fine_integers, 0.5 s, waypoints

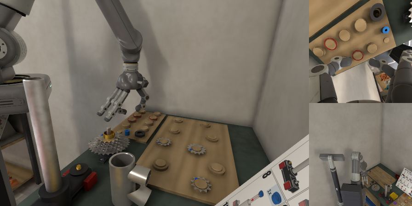R 467 -42 60, 0 -1 -100, -97 -23 1, 45, tips 0 -35 158, 30 120 161, 0 33 160, -30 123 158. Camera 259 -678 320, 42 85 -31, 90 -44 4
46710,-4237,5960,24546,-19462,40,4454,0,-3521,15788,3034,12004,16107,0,3263,15992,-3034,12324,15838

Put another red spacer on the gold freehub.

47350,-3338,4164,23654,-20586,1,4513,0,-3501,15749,3034,12215,15882,0,3333,16023,-3034,12485,15725
